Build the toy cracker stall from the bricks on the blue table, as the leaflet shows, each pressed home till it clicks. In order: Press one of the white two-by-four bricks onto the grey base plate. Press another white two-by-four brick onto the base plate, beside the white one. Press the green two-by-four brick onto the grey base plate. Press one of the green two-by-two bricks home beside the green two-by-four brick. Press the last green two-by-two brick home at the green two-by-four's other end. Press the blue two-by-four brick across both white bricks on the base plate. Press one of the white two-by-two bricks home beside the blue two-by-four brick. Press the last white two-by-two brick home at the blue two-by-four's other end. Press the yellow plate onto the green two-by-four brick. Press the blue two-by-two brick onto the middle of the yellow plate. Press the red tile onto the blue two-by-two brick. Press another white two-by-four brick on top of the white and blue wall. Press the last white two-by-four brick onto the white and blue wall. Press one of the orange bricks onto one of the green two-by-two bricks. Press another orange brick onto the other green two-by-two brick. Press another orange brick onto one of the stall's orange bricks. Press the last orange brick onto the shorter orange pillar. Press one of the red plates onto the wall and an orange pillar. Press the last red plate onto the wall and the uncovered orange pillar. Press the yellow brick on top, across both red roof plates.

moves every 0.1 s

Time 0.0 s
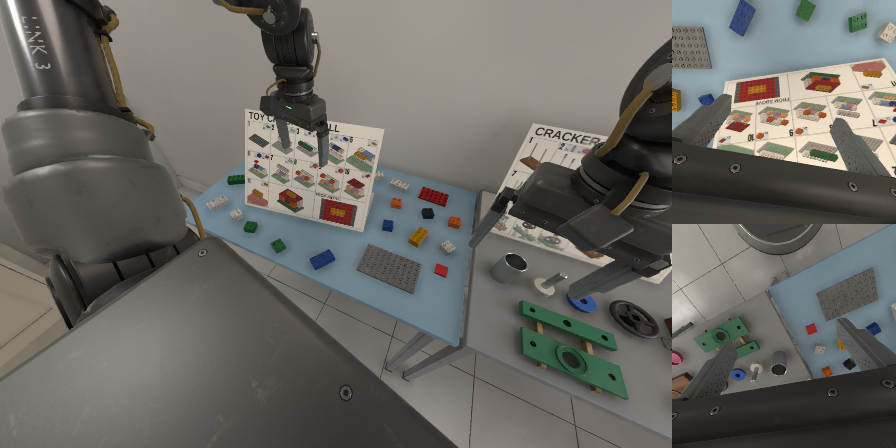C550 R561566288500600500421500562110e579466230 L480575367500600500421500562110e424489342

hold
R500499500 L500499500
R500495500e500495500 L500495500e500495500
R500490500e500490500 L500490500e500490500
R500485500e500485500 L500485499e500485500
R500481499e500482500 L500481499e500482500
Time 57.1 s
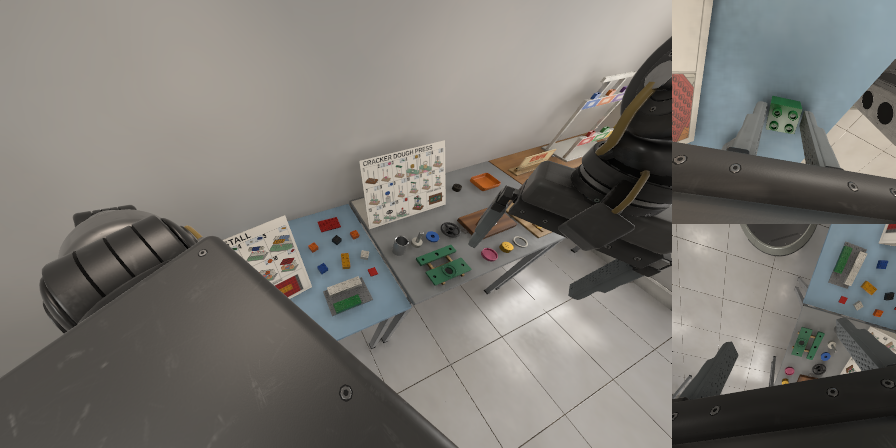C550 R561565288500600500421500562110e579466229 L415698277500600500564499423032e382592323

L500502499
L500501500
hold
hold
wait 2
L500493500
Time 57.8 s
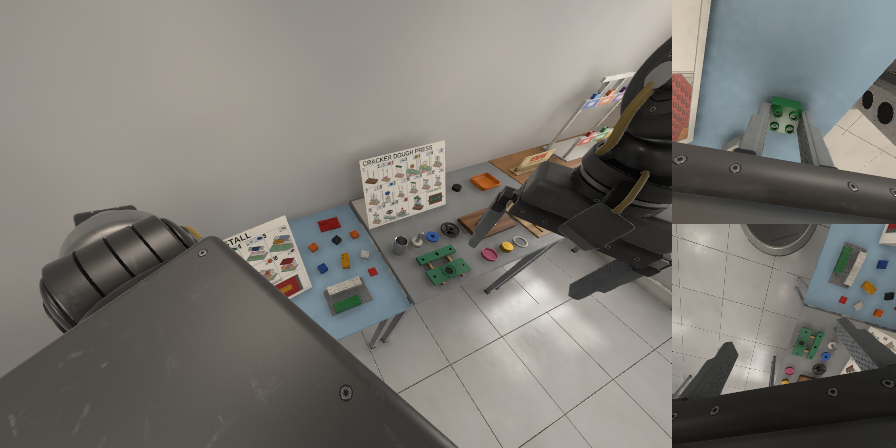C550 R561565288500600500421500562110e579466230 L415698278500600500564499423031e382592323

L501484501
L509475504500501500500
L520472509501503500500
L534480516501504500500
L544492520500504500500
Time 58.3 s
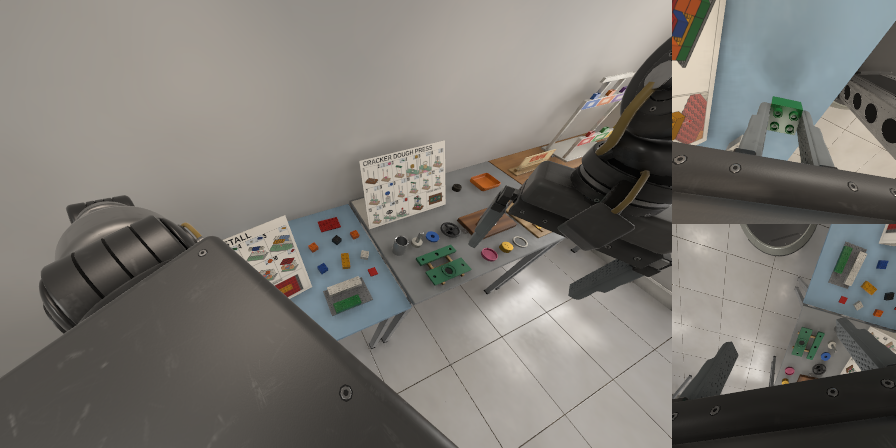C550 R561565289500600500421500562110e579466230 L423687281500600500562500421031e381588326

L546498520499503500500
L541499518499503500500
L537499517499503500500
L535499516500503500500e552514537
L534500516500503501500e564518538
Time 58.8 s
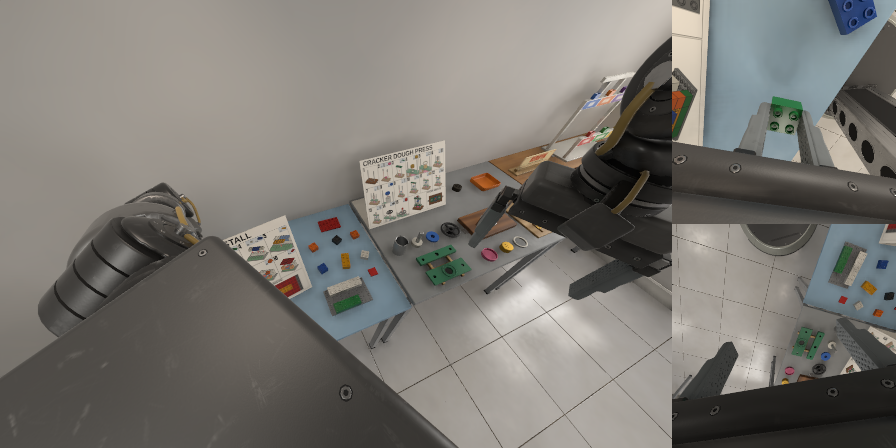C550 R561565288500600500421500562110e579466230 L447686292502600500556499417031e398593340

L538500518500503501500e575518537
L542501522500503502500
L546500525500504502500
L548500525500504502500
L549500524501504501500
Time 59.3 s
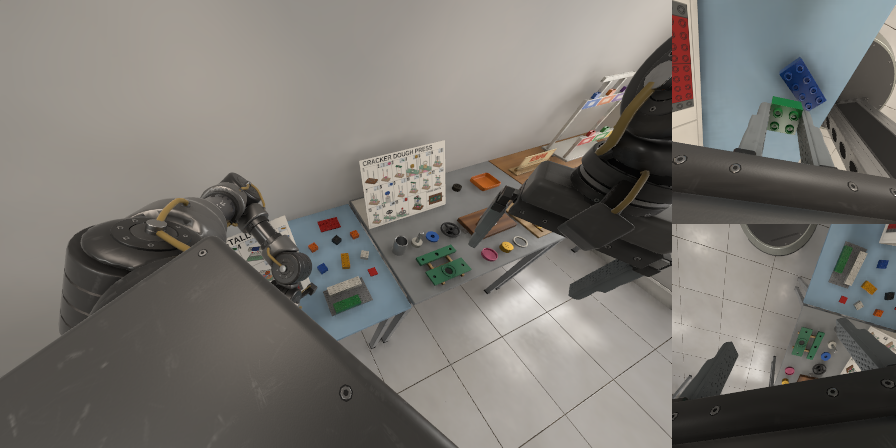C550 R561565288500600500421500562110e579466229 L470686304501600500551499414031e434598355

L550500523501504501500
L549499523500504501500
L550499523500504500500
L551499523500504500500e536489505
L551499523500504500500e536489503
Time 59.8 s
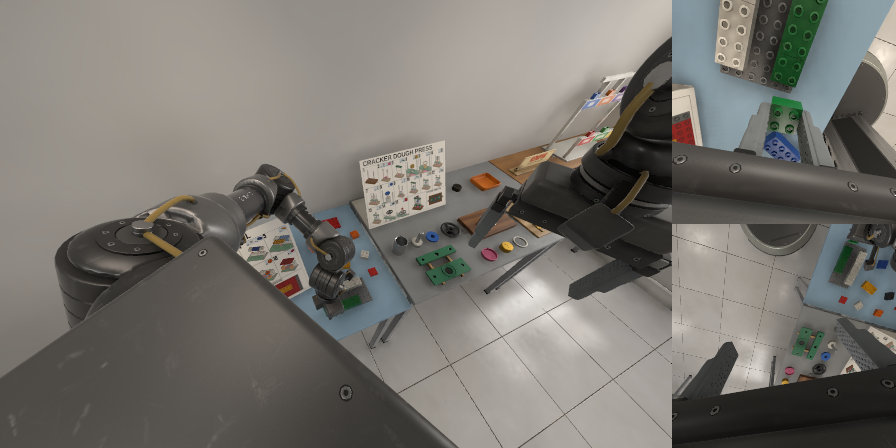C550 R561565288500600500421500562110e579466230 L497686316500600500544500410031e457594359

L551499524500504500500e534490501
L550499523500504500500e532493499
L546501521500504499500e530493498
L540503519500503499500e527495496
L531505515501502500500
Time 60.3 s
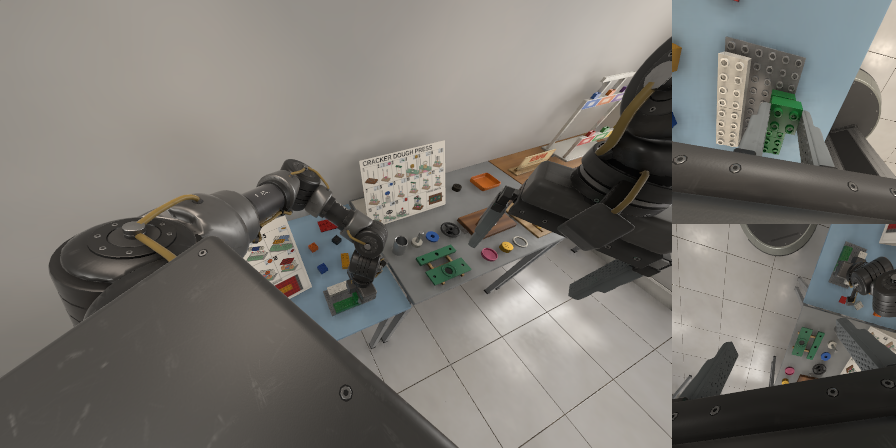C550 R561565289500600500421500562110e579466230 L520687328500600499538500408031e474590358

L521508510
L511508505500501499500
hold
hold
L500500500
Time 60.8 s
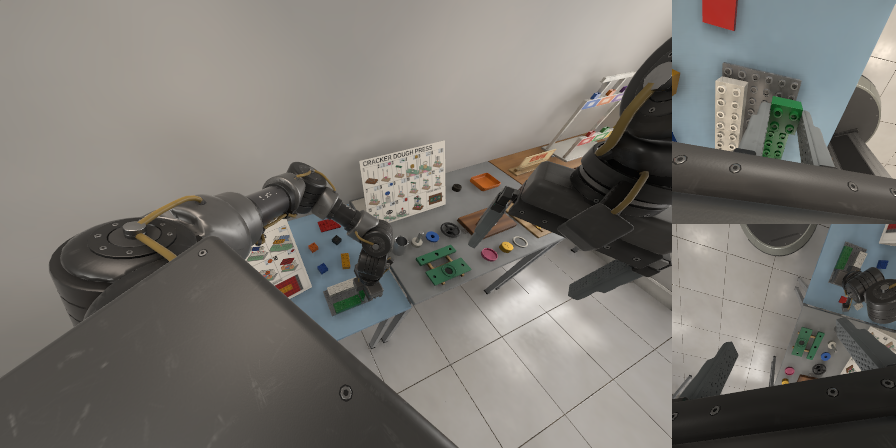C550 R561565288500600500421500562110e579466230 L525689330500600500537499407031e478591357

hold
hold
hold
L500504500
L499509500501500500500
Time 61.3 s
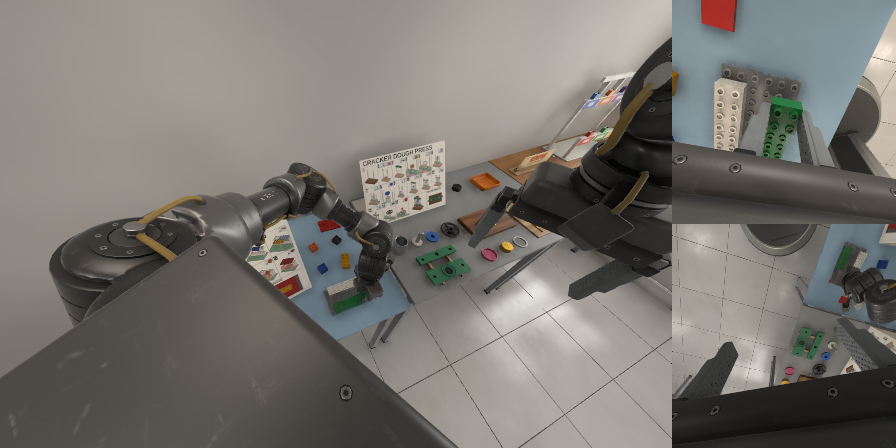C550 R561565288500600500421500562110e579466230 L525690330500600500537499407031e478591357

L499512499
L499511499
L499509500
L500507500
L500505500
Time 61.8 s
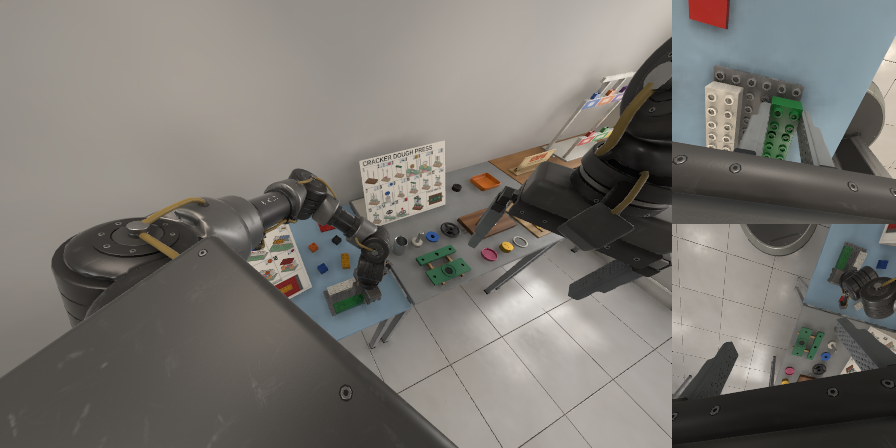C550 R561565288500600500421500562110e579466230 L524695330500600500537500407031e478594355

L500504500
L500505500
L500507500
L500508500
L500507500
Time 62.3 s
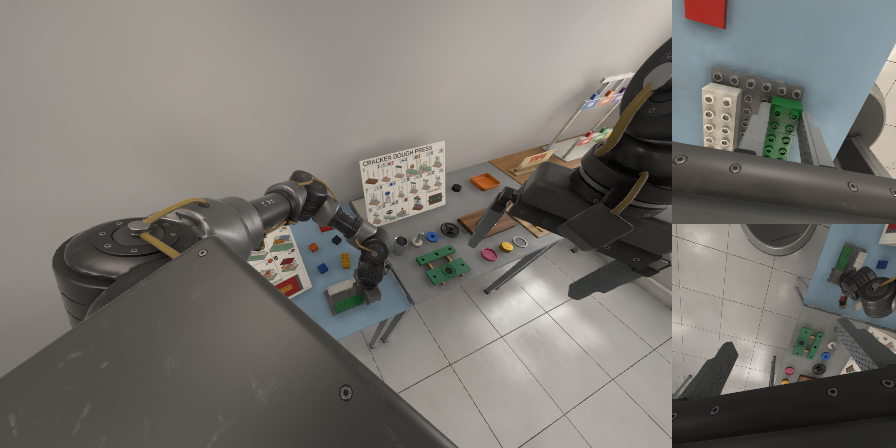C550 R561565289500600500421500562110e580466230 L525697330500600500537500407031e478595355

L500504500
L500501500
L500500500
hold
hold
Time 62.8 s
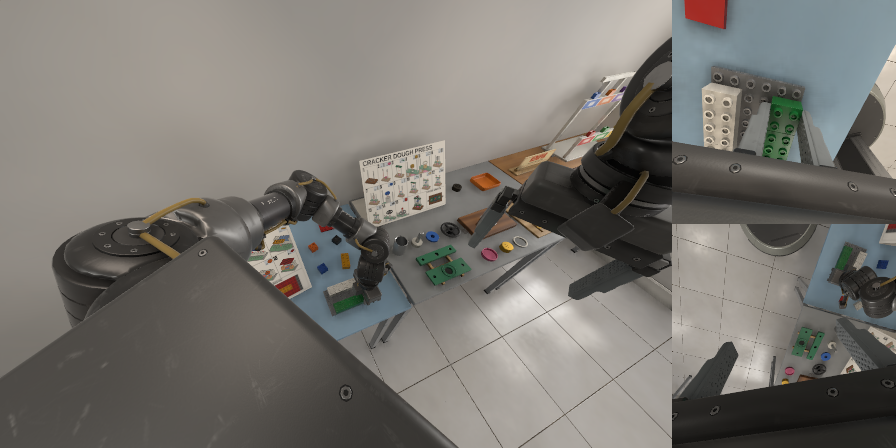C550 R561565288500600500421500562110e579466230 L524696330500600500537500407031e478595354

L500500499500500500514
hold
L500500500
hold
L499498500
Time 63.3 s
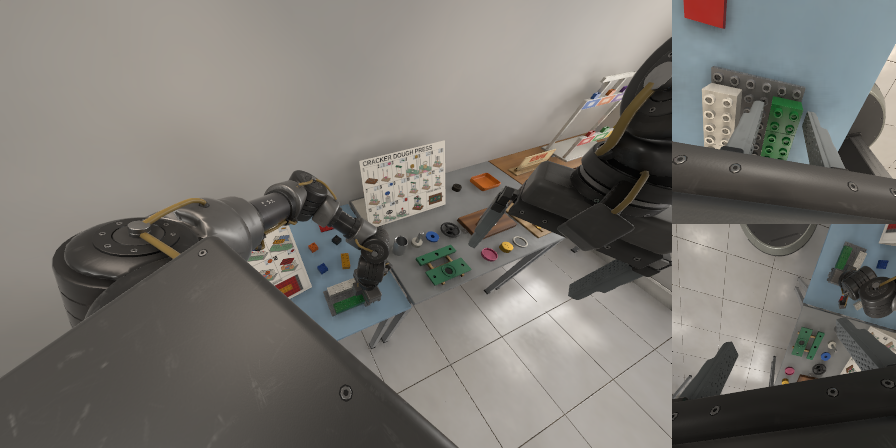C550 R561565288500600500421500562110e579466230 L524697329500600500537500407045e478595354

L498492499
L496486497
L489484493500496500500
L482484490500491500506
L475488486500486500500
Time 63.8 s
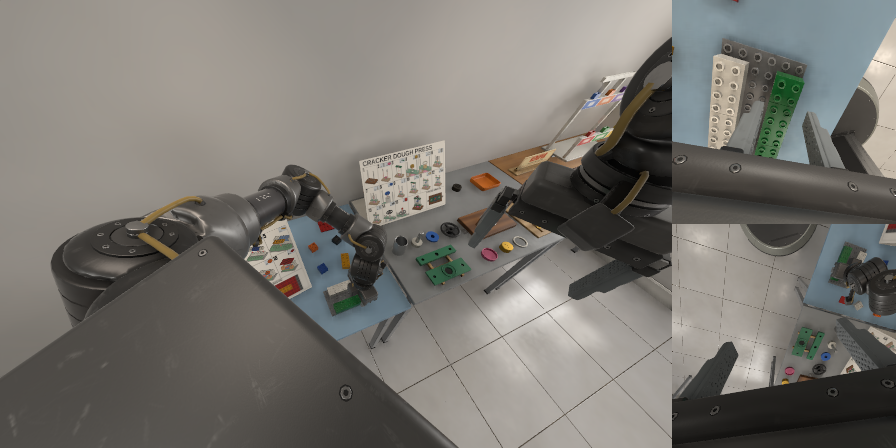C550 R561565288500600500421500562110e579466230 L519689326501600501545500411050e474593357

L472493484500483500500
L470498483500482500500
L470500482500482501500
L469501482500482501500
L470501482499483500500
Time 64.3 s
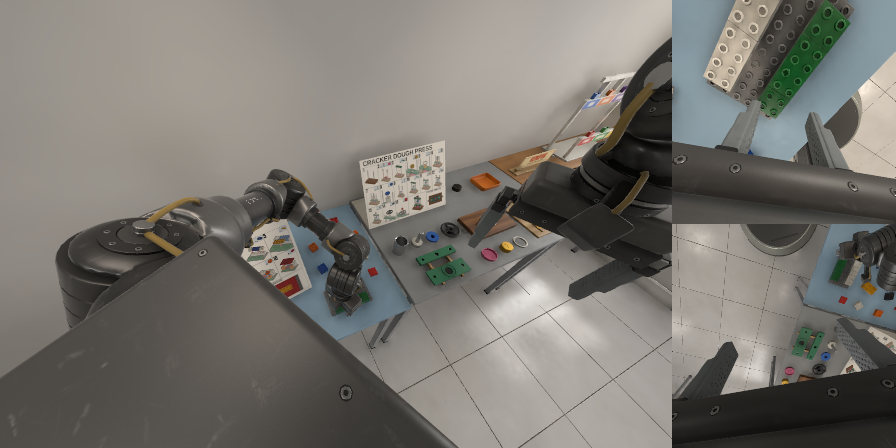C550 R561565288500600500421500562110e579466230 L503688317500600501572500430051e464596357

L470501483499483500500
L470501483500482500500
L470501482500482500500
L470501483500483500500e483506497
L470501482500483501500
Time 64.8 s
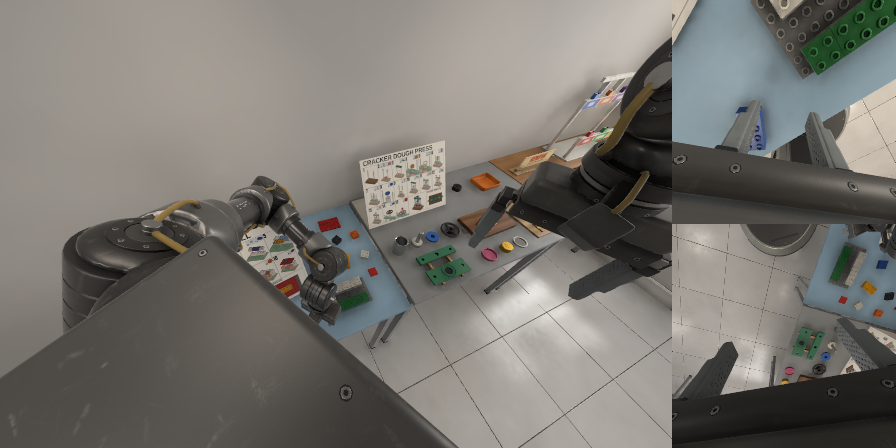C550 R561565288500600500421500562110e579466230 L487689308500600500590500457051e453601355

L471501483500483500500
L474501485500485500500
L478501488500487500500
L484501491500491500500
L489500493500494500500
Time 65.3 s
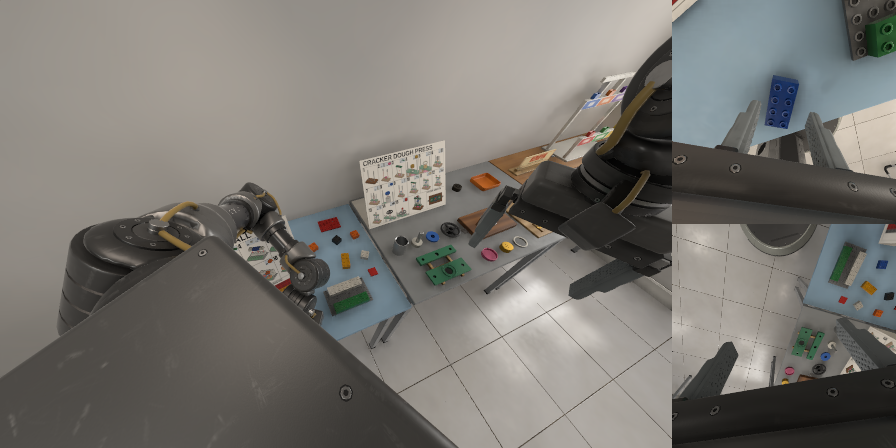C550 R561565289500600500421500562110e580466230 L476689301500600500598500478051e444604353

L495500497500497500500
hold
L500500500
hold
L500501500
L501507501
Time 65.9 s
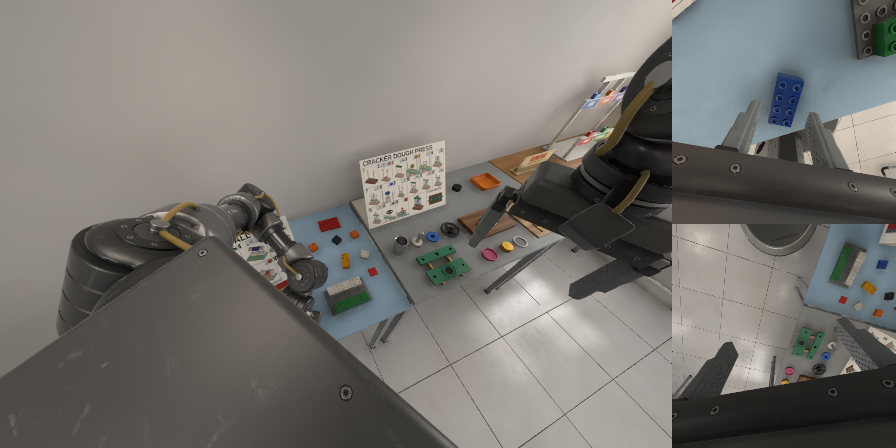C550 R561565288500600500421500562110e579466230 L475690301500600500598500480051e443604352

L501514501
L500519500
L500519501500500500466
L500513500
L500507500
